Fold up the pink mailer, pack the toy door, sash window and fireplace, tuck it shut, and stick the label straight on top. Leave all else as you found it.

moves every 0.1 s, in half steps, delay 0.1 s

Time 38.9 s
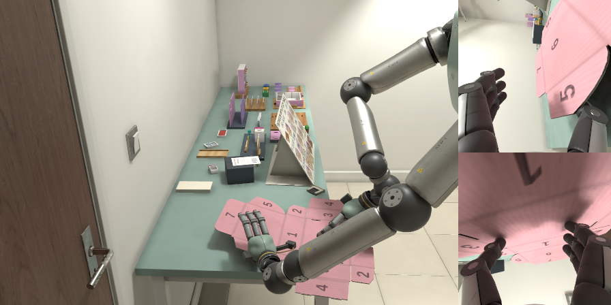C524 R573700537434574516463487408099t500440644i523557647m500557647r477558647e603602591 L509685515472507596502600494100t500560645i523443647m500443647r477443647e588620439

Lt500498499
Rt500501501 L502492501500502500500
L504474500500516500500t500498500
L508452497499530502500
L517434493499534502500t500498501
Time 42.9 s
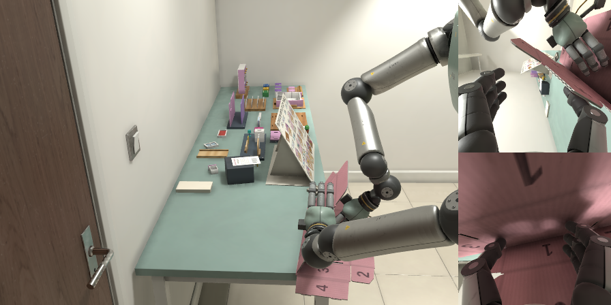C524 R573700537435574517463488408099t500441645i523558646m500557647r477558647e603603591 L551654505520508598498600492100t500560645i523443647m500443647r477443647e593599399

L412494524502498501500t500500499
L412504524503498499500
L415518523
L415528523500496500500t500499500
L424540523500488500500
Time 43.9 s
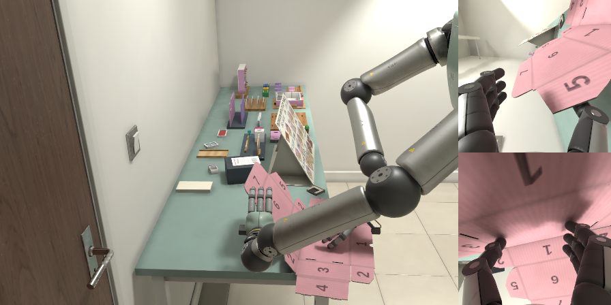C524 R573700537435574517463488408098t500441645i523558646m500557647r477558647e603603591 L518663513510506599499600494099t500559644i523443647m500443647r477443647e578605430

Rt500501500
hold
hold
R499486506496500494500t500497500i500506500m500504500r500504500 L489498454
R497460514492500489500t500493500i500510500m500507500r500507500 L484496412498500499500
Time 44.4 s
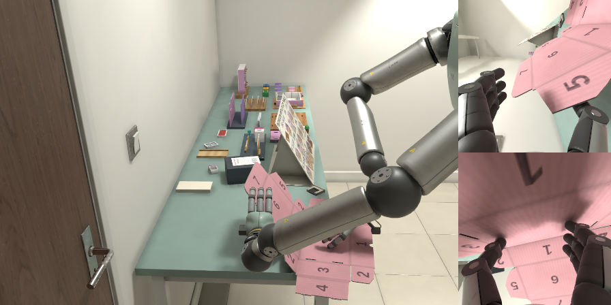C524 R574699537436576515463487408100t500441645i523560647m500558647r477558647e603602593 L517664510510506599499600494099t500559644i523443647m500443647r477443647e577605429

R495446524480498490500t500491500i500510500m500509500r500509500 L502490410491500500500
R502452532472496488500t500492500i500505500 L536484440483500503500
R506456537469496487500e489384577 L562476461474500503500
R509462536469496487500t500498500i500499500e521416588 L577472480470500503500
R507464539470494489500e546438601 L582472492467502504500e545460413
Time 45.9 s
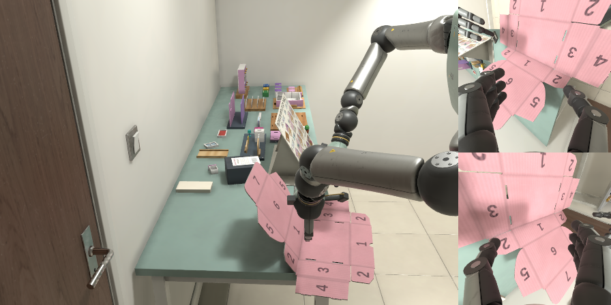C524 R576670567466571438501435424119t500431645i523568647m500567647r477568647e646570650 L548661498505583556495556417099t500559644i523443647m500443647r477443647e584583398

R489502544479474507500e503512499 L524510519461500503500
R475522546475480510500e481528488 L525510521461498503500
R460544545473486514500e463550475 L523510520462498504500e446494583
R452560543474490516500 L523508520462500504500e442478590
R451564540476494517500 L521510517465500503500e445466593
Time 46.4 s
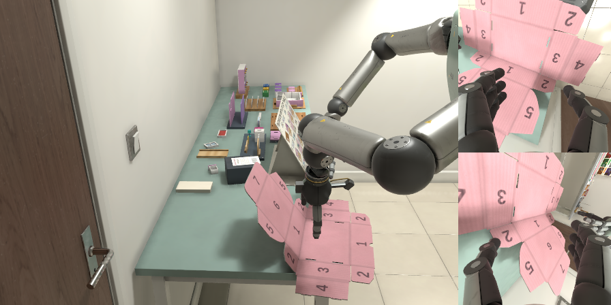C524 R568678579472551419521421443119t500431645i523568647m500567647r477568647e641581645 L554664504502597524495524403099t500559644i523443647m500443647r477443647e570581417

R458556535479496514500 L520512519468498502500e452466597
R480530517488498510500 L521520530471498504500e459472609
R496508503 L523532545479500503500e467472617
L521544562486500502500e476474620
L516556571493500501500e489490617
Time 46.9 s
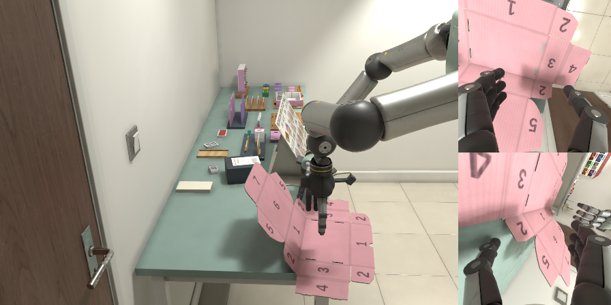C524 R562686584471540413528417452119t500431645i523568647m500567647r477568647e637592639 L559672514500600501495501400099t500559644i523443647m500443647r477443647e560573447

L512566571e503520597
L509578558e513544578
L507592535e521562553
L505594516e524568532
L504570504
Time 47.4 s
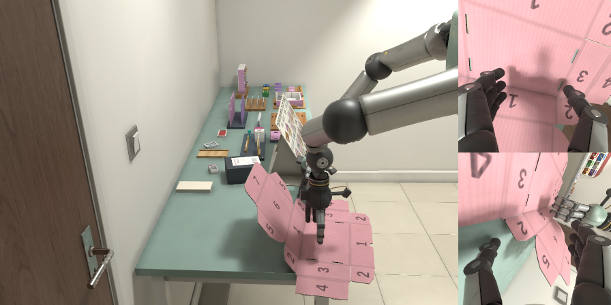C524 R562686584471541413528417452119t500431645i523568647m500567647r477568647e637592639 L561695528500600499495499400099t500559644i523443647m500443647r477443647e564585465

L503544499
L501530498
L503524499
L504514497
Li500499499m500499499r500499499
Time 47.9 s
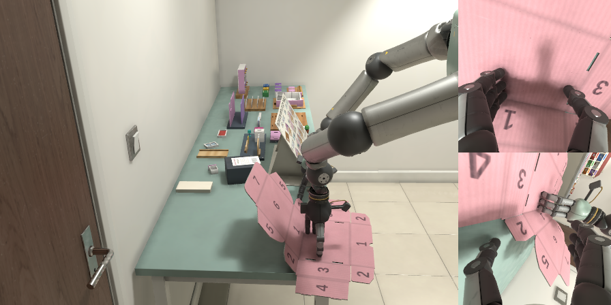C524 R562686584471541414528417451119t500431645i523568647m500567647r477568647e637592639 L561702528500600501495501400098t500559644i523443647m500443647r477443647e566589465

hold
Lt500500501
hold
hold
R500496496 Li500498501m500498501r500498501
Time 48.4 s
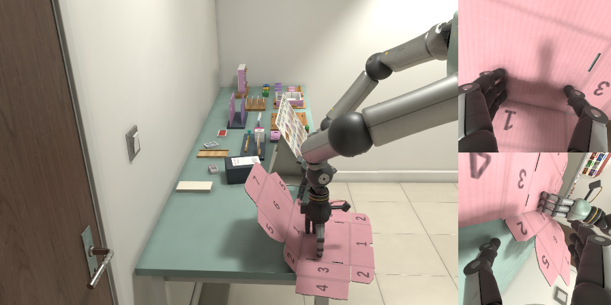C524 R562686584471541414528417451119t500431645i523568647m500567647r477568647e637592639 L561702528500600501495501400098t500560645i523444646m500444646r477444646e566589466

hold
Li500498501m500497501r500497501
Li500497500
hold
R499498497
R496500476 Li500499500
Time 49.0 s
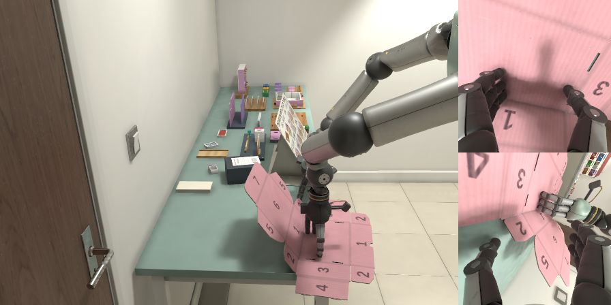C524 R562686584471541414528417451119t500431645i523568647m500567647r477568647e637592639 L561702528499600501495501400098t500559645i523441647m500443647r477443647e566589465

R488500447 Li500501500r500497499
R495494442497504496500 Lm500497499
R508482453496506494500 Lm500496499r500497499
R522468464492510489500 Li500501500r500501500
R529458468487516487500 Lm500496500
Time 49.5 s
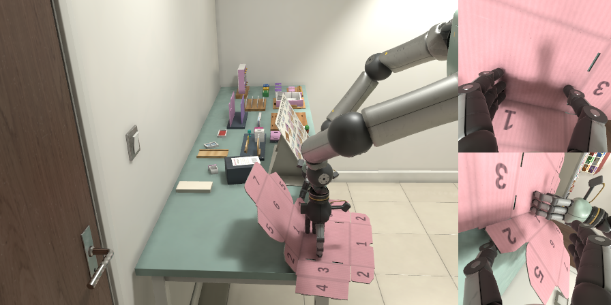C524 R563682572468539414522414453119t500430645i523568647m500567647r477568647e639591640 L561702528500600501495501400098t500560645i523441646m500444646r477441646e566589466

R524460461483518485500 Lt500499500i500502500
R513466451483516485500 Lm500495500
R497476443483516485500 Lr500502501
R484488438483514485500t500502501 Li500502501
R471502446484512488500t500503501e478534473 Lr500503501
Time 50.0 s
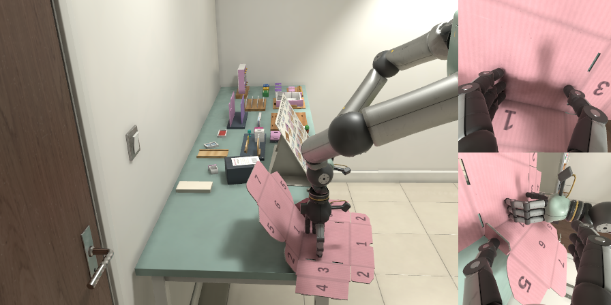C524 R565675560461532414504407464120t500429645i523568647m500567647r477568647e644594641 L561702528500600501495501400099t500560645i523442646m500443646r477441646e566589466

R461514456485512490500 Lm500495500
R455522469487512491500 Lt500498500i500502501
R456522481488510492500t500502500 Lm500502500
R471516490492506494500 Lm500503500r500503500
R488506496 Lm500503500
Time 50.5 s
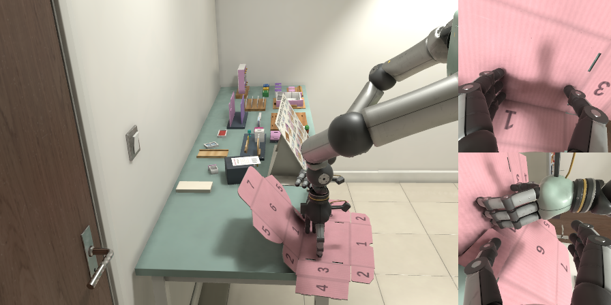C524 R554679551455525414492403476117t500432645i523568647m500567647r477568647e639604632 L561702528500600501495501400103t500560644i523442646m500440646r477442647e566589466

R497500501500502500500
Rt500499500 Lt500497501r500503501
R501500498 L503510495r500503501
Rt500498500 Lt500496501
hold
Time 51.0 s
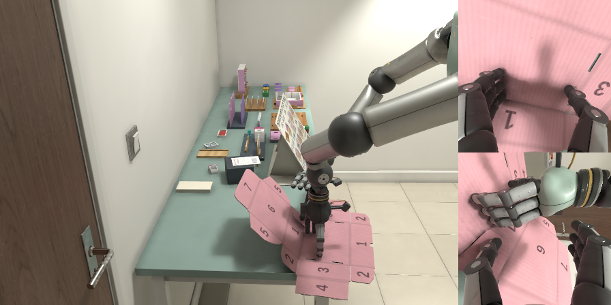C524 R553679551454524414491403477117t500433645i523568647m500567647r477568647e639604632 L561702528500600501495501400101t500560645i523442646m500442646r477442646e566589466

Rt500498499 Lr500504501
Rt500498499 Lt500496501
hold
R517490502504496504500
R538478508510492507500
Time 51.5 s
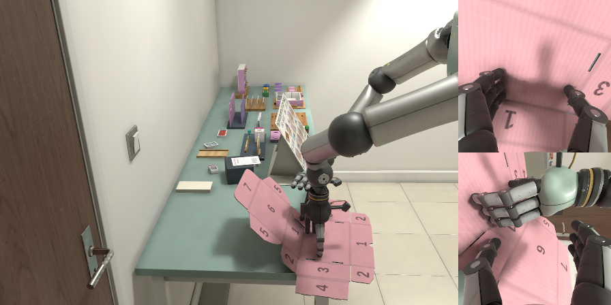C524 R556678552456525414494403475118t500431645i523568647m500567647r477568647e639603633 L561702528500600501495501400101t500560645i523442647m500442646r477442646e566589466

R547474521513490509500t500498500 Lt500495501
R546478534514488512500
R537488543514486512500t500500501
R527498549514486512500t500501500 Lr500505501
R514500538512490508500
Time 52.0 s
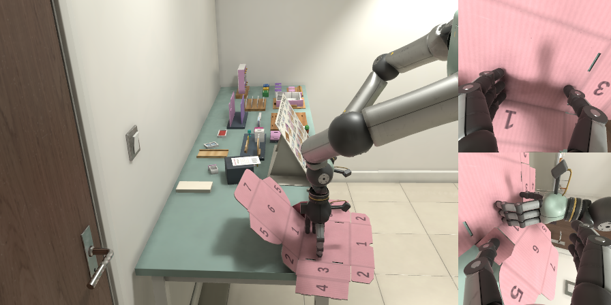C524 R566675563462533414507408462119t500430645i523568647m500567647r477568647e645593642 L561702528500600501495501400100t500560645i523442647m500442646r477442647e566589466

R507500517t500501500 Li500502501
hold
hold
Lt500495501
hold
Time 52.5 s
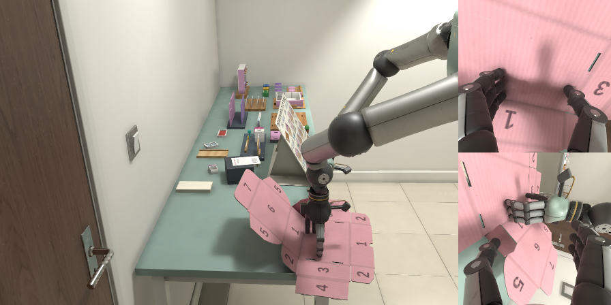C524 R566675564463534414508408461119t500431645i523568647m500567647r477568647e645591643 L561702528500600501495501400100t500560645i523442647m500442646r477442647e566589466

R499500497
Lr500505501
R499500497 Lt500494501
hold
Lt500494500r500506501
hold
R514498503499502502500e507498504 L503512495
R554496513495510502500e540492518 L503514495
R590496525488516501500
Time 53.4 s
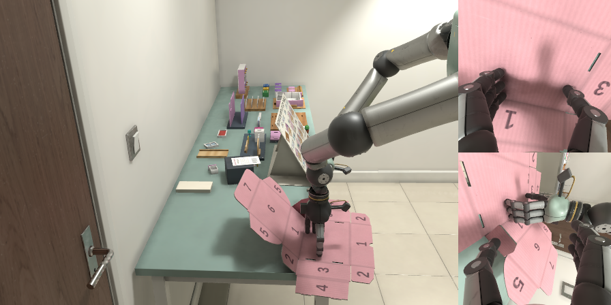C524 R571675565460532414507408462119t500431645i523568647m500567647r477568647e649590644 L561702528500600501495501400099t500558645i523443647m500442646r477442647e566589466

R608498529486518502500 Lt500496501
R607496526486520502500
R602500515486520502500
R599508498484522501500 Lt500496501
R597516475481524497500
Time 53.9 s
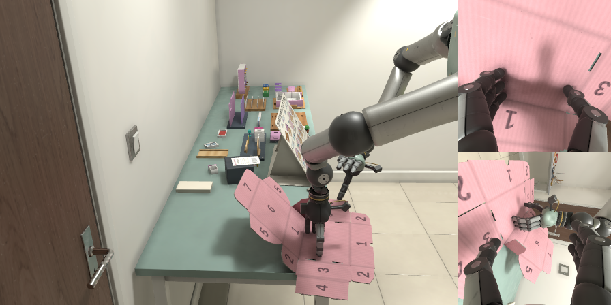C524 R599675570444520420502403475119t500431645i523568647m500567647r477568647e671590648 L561702529500600501495501400099t500558645i523443647m500442646r477443647e566589466

R594522459480524495500e535544479
R590528449480524495500 Lt500497501
R574534445482522496500
R547552441486520497500
R511560441490516502500
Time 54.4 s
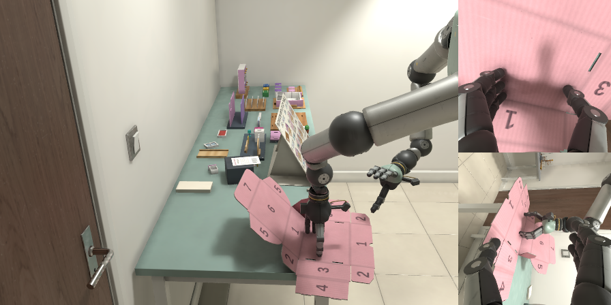C524 R619684558428510431494401492119t500431645i523568647m500567647r477568647e679607639 L561702529500600501495501400099t500558645i523443647m500442646r477443647e566589466

R483554445494510504500
R461538456496506503500 Li500500501
R447518467
R446496478501500498500 Lt500498501
R463470489504498497500e471480523
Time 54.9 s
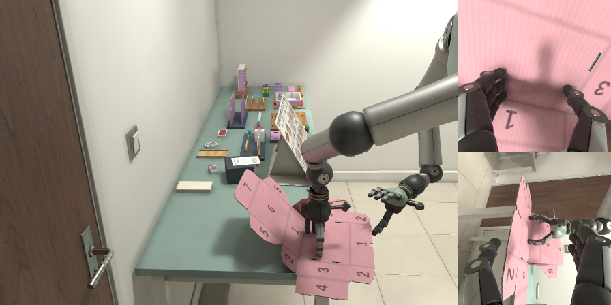C524 R609692547425506434496400496119t500431645i523568647m500567647r477568647e676620628 L561702529500600501495501400099t500558645i523443647m500442646r477443647e566589466

R481450493504498496500
R481440497505496494500 Lr500504500
R470438501505496494500 Li500499500
R458444504507494495500t500504501
R446454505507494495500 L504516493
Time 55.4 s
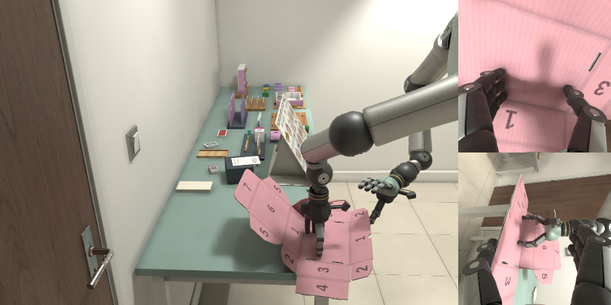C524 R603679547428514432489401490124t500426643i523568647m500567647r477568647e672608638 L561702529500600501496501400099t500558645i523443647m500442646r477444646e566590466

R437464507508496493500t500507503 Lt500499500r500502501
R431480508510496494500t500508503
R428494509509494495500t500509503e459482506 Lr500501501
R432508507509496495500t500509503
R439516506508498497500 Lr500501501
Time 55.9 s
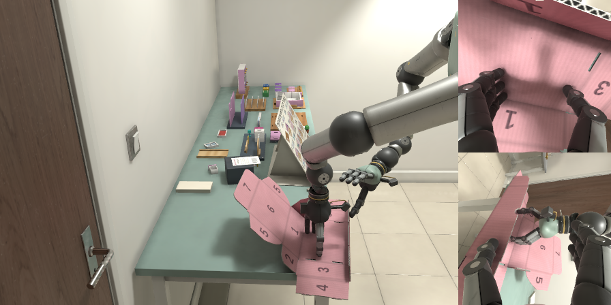C524 R587676549432526431481403482120t500430645i523568647m500567647r477568647e663601642 L561702529499600501496501400099t500558645i523442646m500442646r477444647e566589466

R457520506504498500500t500507502 Lt500501500
R476512504 Lr500500501
Rt500501500
Rt500498499
Rt500497499 Lr500499500
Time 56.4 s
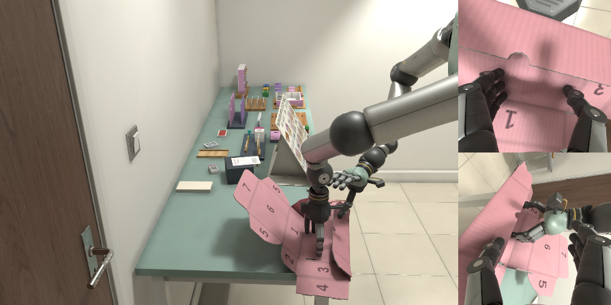C524 R582678549434528431479404481112t500438647i523568647m500567647r477568647e661602641 L561702529499600501496501400099t500558645i523442647m500442646r477444647e566589466

R487502503502500505500t500495499 Lt500501500
Rt500494499
Rt500493499 Lt500502500r500498501
Rt500492498
Rt500491498
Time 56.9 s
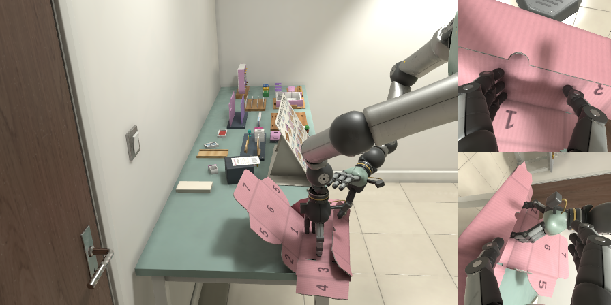C524 R582678549434528430479404481113t500436646i523568647m500567647r477568647e661602641 L561702529499600501496501400099t500558645i523442647m500442646r477444647e566589466

R497498501t500491497 Lr500497500
R521486497498502508500t500490497
R549478495495504511500t500490497 Lt500503500
R570486490492504512500
R573498487491504513500t500495498 Lr500496500
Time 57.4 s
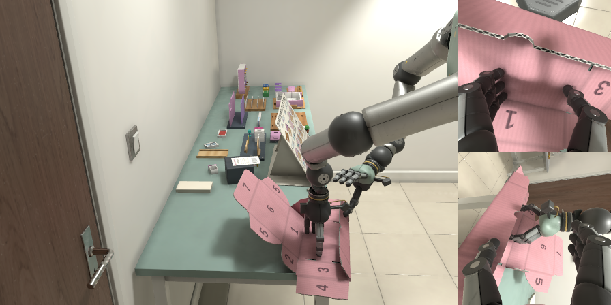C524 R593675548430521431485402486123t500427644i523568647m500567647r477568647e667602642 L561702529499600501496501400099t500559645i523442647m500442646r477444647e566589466

R571516488491506513500t500500499e527532482
R558524491491506509500t500504501 Lr500495500
R532516494496502504500t500505502
R511506496
hold
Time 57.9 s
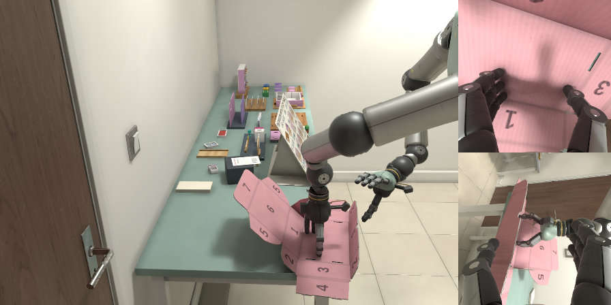C524 R603678547428513432490401491120t500430644i523568647m500567647r477568647e671608639 L561702529499600501496501400099t500559645i523442647m500442646r477444647e566590466

Lt500503499r500494499
R500500500500496500500
R501502507503482499500
R501504512504470497500 Lt500503500r500499500
R502504514504464497500 Lr500503501
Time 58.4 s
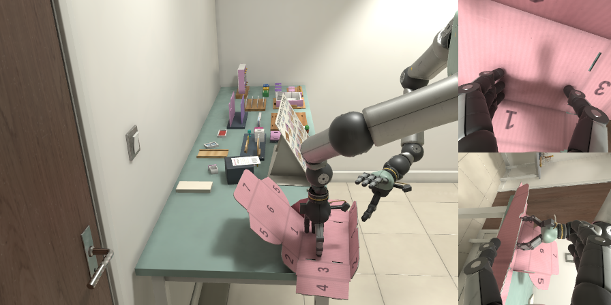C524 R603679548436515425491401488119t500431645i523568647m500567647r477568647e669604641 L561702529500600501496501400100t500560644i523443646m500442646r477439646e566590466

R502504514504462496500 Li500500501m500501501
R502504514504462496500 Lt500502500r500503500
R504502515504466496500 Lr500503500
R503504530504470497500 Lt500501500r500503500
R503506548503476499500 Lr500501500
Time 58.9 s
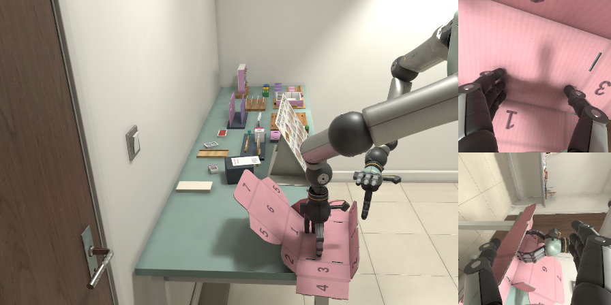C524 R605680555466520408493402481119t500431645i523568647m500567647r477568647e662596645 L561702529500600501496501400100t500560645i523443647m500442647r477442646e566590466

R503510575503488499500
R502508586e505482509 Lt500501501
R499504569 Lt500500501
R496500536
R487498489
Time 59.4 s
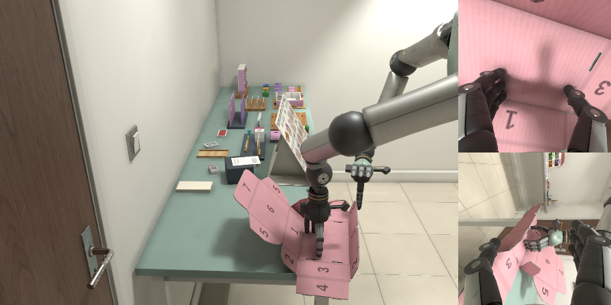C524 R604682571469521407494402480119t500431645i523568647m500567647r477568647e662592647 L561702529500600501496501400100t500560645i523443647m500442647r477443646e566589466

R476496459500498500500
R458488468501494498500
R445482489503492499500 Li500499500
R441478489504490500500
R445480475504488500500
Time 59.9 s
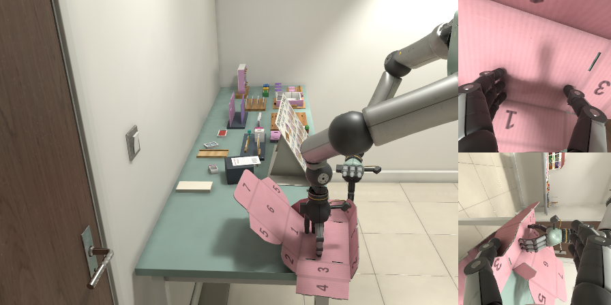C524 R592678565476523406494403478120t500430645i523568647m500567647r477568647e654592645 L561702529500600501496501400100t500560645i523443646m500442647r477443646e566589466

R452484461503488499500
R463490448503488499500 Lt500500499
R478494440504488500500
R493498437504488502500e456504481 Li500499501
R510506438502488501500t500502501 Lt500499500m500502500
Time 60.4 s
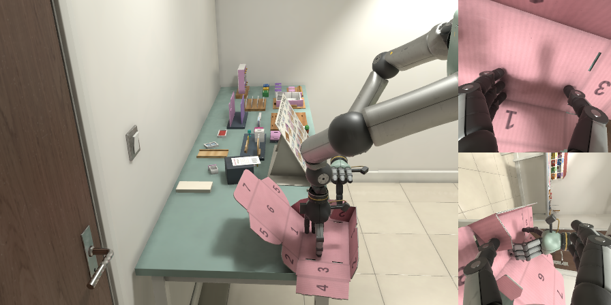C524 R586677550487525404497403475120t500430645i523568647m500567647r477568647e642593641 L561702529500600502496502400100t500560644i523442647m500442647r477442646e566589466

R524510443503488499500
R532512453503488499500 Lt500499501
R530512466503490499500t500502500
R519508480
Lm500502501
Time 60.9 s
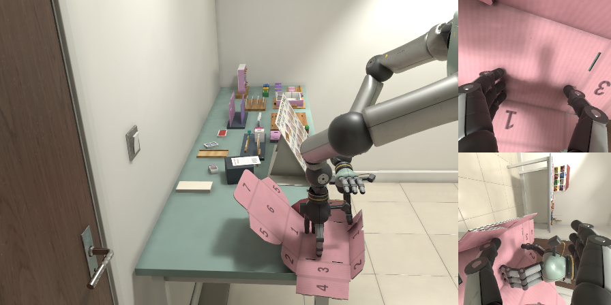C524 R592679542494528404499404472117t500432645i523568647m500567647r477568647e637594638 L561702529500600501496501400099t500559645i523442647m500443646r477442646e566589466

hold
R501500498 Lr500500501
hold
Rt500499500
Lt500499501
hold
Rt500498500 Li500500501
R496498504500502500500t500498499 Li500501500r500500499
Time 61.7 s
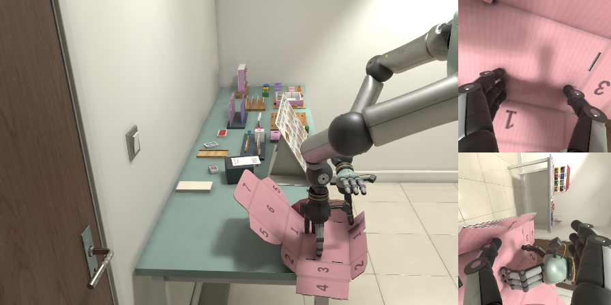C524 R592680542494528404498404473117t500432645i523568647m500567647r477568647e637594638 L561702529500600501496501400099t500559645i523442647m500443647r477443647e566589466

R480490522497506501500 Li500501500m500501500
R467482539497512501500t500498499 Li500501500
R471486555497514501500 Li500501500
R482490563496514500500 Lt500499500i500500501
R502498563496514500500t500500501
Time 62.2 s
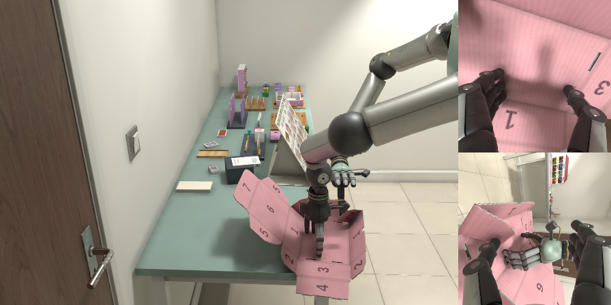C524 R586677553485525404496403475119t500431645i523568647m500567647r477568647e643593641 L561702529500600501496501400099t500559645i523442646m500443646r477443646e566589466

R512500553497512501500 Lr500500501
R507500530t500501500
Li500501500
R499500497
hold
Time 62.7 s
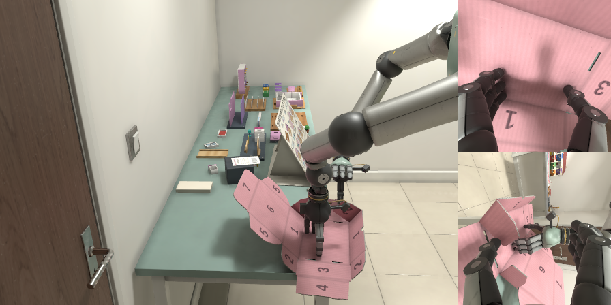C524 R587677561480524405495403477118t500431645i523568647m500567647r477568647e648592643 L561702529500600501496501400099t500559645i523442646m500443646r477443647e566589466

hold
R537496525500514500500
R568494552498526499500e582478532
R572502553495532502500e585490522 Li500501501m500501501
R558512544491536505500e572512507
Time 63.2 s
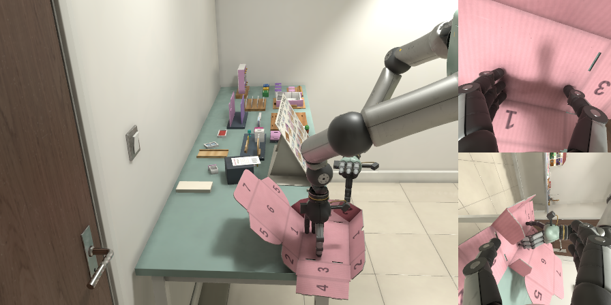C524 R599677570462521410492402481118t500431645i523568647m500567647r477568647e662589648 L561702529499600501496501400099t500560645i523442646m500443647r477443647e566589466

R545522536490536506500 Lt500498500
R538532532490534506500
R528556529490528506500
R513574524491520505500
R489558526494512504500
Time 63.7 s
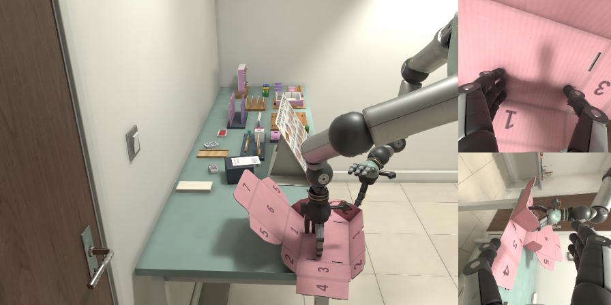C524 R605689579441512420493401491118t500431645i523568647m500567647r477568647e673604641 L561702528499600502496502400099t500559645i523442647m500442647r477442647e566590466

R469526531
R463492533
R466468528503496499500 Lt500498501
R472442511504488497500 Lr500500499
R473422496504482497500 Li500502500
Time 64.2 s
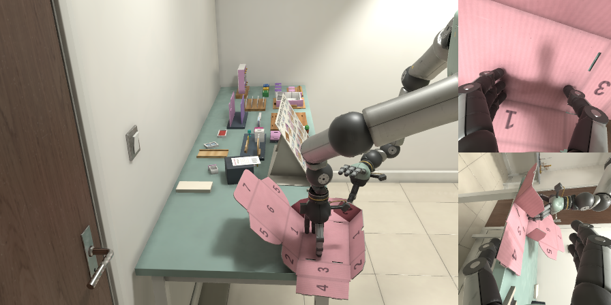C524 R597683586444512418493401490119t500431644i523568647m500567647r477568647e671602642 L561702529500600501496501400099t500559645i523442647m500443647r477443646e566590466

R470418480504480497500 Lm500501500
R462420468505480498500 Lt500498501
R466426452505480498500t500501501e470442521 Lr500500501
R472432439506480496500
R477446429506486496500
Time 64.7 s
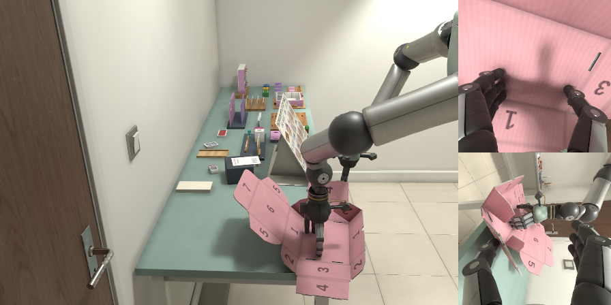C524 R589665576458517411493401485120t500429644i523568647m500567647r477567647e664584650 L561702529500600501496501400099t500560645i523442646m500443646r477442646e566589466

R480458423505492498500t500503501
R483470427503496499500 Li500502501
R485482441503498499500t500503501
R493492465
R497496487t500503501
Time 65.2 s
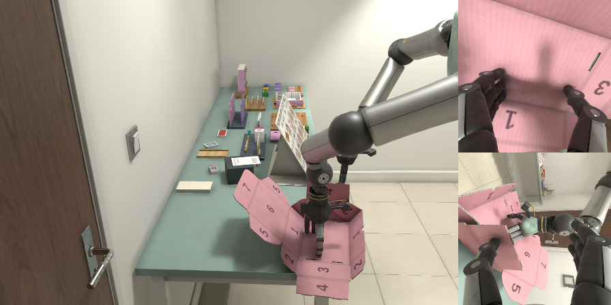C524 R585659560462521410492402481119t500431645i523568647m500567647r477568647e660583650 L561702529500600501496501400099t500559645i523442646m500443646r477442646e566589466

Lm500501501
R503500504 Li500502501
R510510538497500501500
R519522574495502502500 Lm500500501r500501500
R525530590495506502500
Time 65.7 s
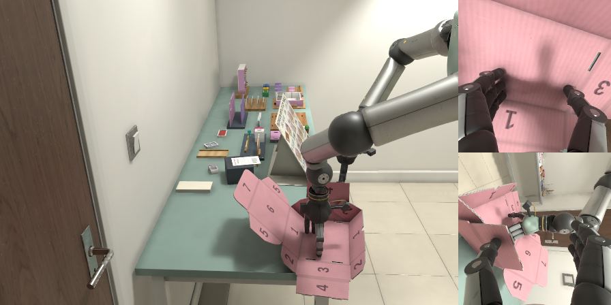C524 R587661569461519410492402483117t500432646i523568647m500567647r477568647e663583650 L561702529500600501496501400099t500559645i523442647m500443647r477442647e566589466

R526530591495510502500e524506501 Lt500498500
R527512589495512502500t500499500e528500503
R526494582496510503500
R517490551499506502500
R506496514
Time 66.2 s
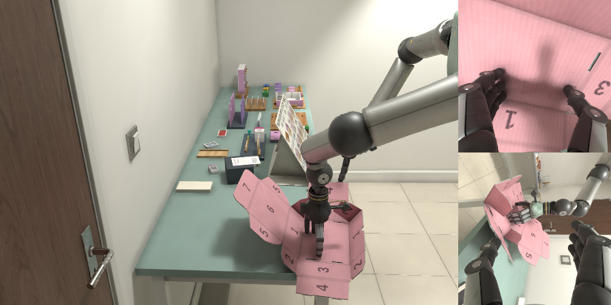C524 R594663591453515413493401487118t500431645i523568647m500567647r477568647e671581651 L561702529500600501496501400099t500559645i523442647m500442647r477443647e566589466

Li500503501
hold
R497496496503500499500t500501500i500499500m500499500r500498500 L505508494t500499501i500501501m500499501r500498500
R489484486512494493500t500505500i500496500m500495500r500495500 L505470489496500500500t500504501i500497501m500494500r500494500
R482470473523488489500t500508500i500493500m500492500r500495500 L505428485t500506501i500492501m500490500r500491500
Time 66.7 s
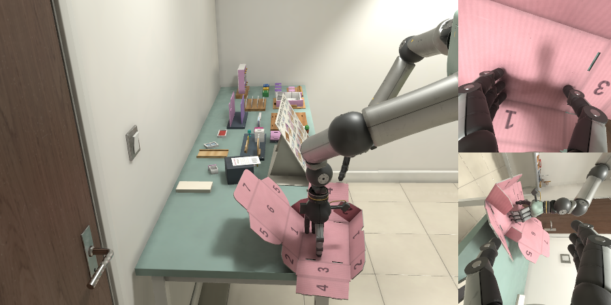C524 R592663590455519413491402483115t500433646i523566647m500565647r477565647e671579652 L562700528500600500496500400102t500560645i523441647m500440647r477441647e565589465

R481466466529486486500t500503500i500496500m500496500r500495500 L501398485t500509500i500491500r500492500e477440475
R484470465532488485500t500501500i500497500m500496500r500495500 L502400483502500501500t500507499i500494499e479440470
R485478468534490486500t500500499i500497500m500497500r500496500 L501414480506502501500i500498499
R484488470534494486500t500502499i500497499 L501434476512504499500
R484500470532498485500t500503500i500497500 L498460468521510499500
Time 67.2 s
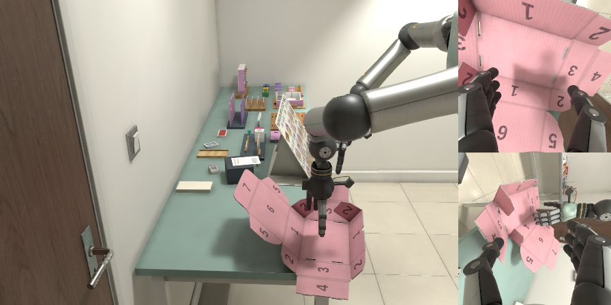C524 R588657582467549419481413454103t500437645i523559647m500558647r477558647e670569654 L561676524499600505494505400118t500568645i523433647m500432647r477433647e561575453

R484504470534500486500t500501500i500501500r500499500 L494474462528514503500
R484508470534500486500t500508501i500497500m500495500r500495500 L496486458530514502500
R484508470534500486500t500502500i500499500m500499500r500499500e441494493 L498490459533514501500
R485508472534502486500t500505500i500497500m500498500r500498500e429490490 L498492459533516501500
R483508471534502486500t500499499i500501500m500502500r500502500 L496494458533516501500
